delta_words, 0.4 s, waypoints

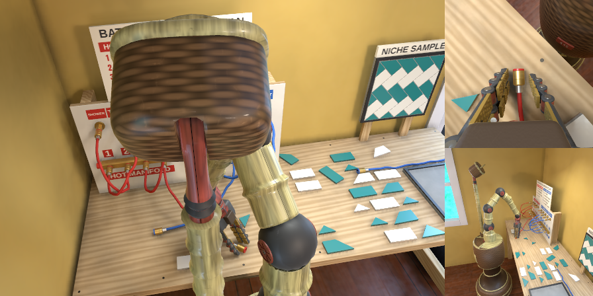R 25 1027 755, 39 92 -9, -49 12 -86, 38. Base. Camera 1057, -2 62 78, 100 3 0

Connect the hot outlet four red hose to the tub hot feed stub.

R right 2 down 5 near 1 tipaway 0 close 38 B500500500
